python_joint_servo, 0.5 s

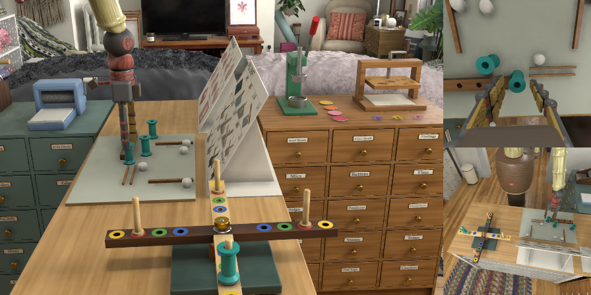R joints -43 41 40 80 0 18 42, 433 378 82, 0 0 -100, 2 -100 0, 52. Torso joints 429. Base. Camera 659 -956 574, 3 93 -37, 100 -4 -1
arm.servo_j([-0.752, 0.716, 0.702, 1.399, 0.005, 0.320, 0.726])
arm.gripper.move(0.052)
torso.move(0.429)
base.move(0.000, 0.000, 0.000)

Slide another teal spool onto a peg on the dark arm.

arm.servo_j([-0.752, 0.728, 0.706, 1.391, 0.005, 0.308, 0.725])
arm.gripper.move(0.026)
